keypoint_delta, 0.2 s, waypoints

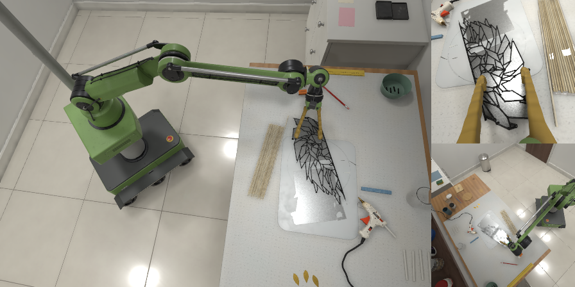R 277 1114 494, -8 75 -66, -99 -1 11, 82. Camera 1135, -10 91 39, 99 11 0

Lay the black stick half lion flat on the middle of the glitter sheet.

R512500527511499505510501493
